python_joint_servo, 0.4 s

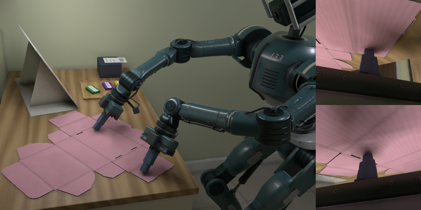R joints 86 8 -101 46 -109 52 -135, 718 -75 819, 56 4 -83, -7 100 0, 0. L joints 84 33 -97 88 -129 78 -89, 602 203 818, 49 26 -83, -48 88 -1, 0. Torso joints 301. Base. Camera 837 1043 1464, -27 -86 -44, -96 26 7
right.servo_j([1.496, 0.131, -1.771, 0.804, -1.895, 0.901, -2.355])
right.gripper.move(0.000)
left.servo_j([1.465, 0.581, -1.684, 1.543, -2.249, 1.363, -1.545])
left.gripper.move(0.000)
torso.move(0.301)
base.move(0.000, 0.000, 0.000)

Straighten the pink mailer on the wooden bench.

right.servo_j([1.564, 0.298, -1.863, 1.330, -2.094, 1.098, -1.772])
left.servo_j([1.460, 0.692, -1.706, 1.662, -2.263, 1.262, -1.671])
torso.move(0.300)
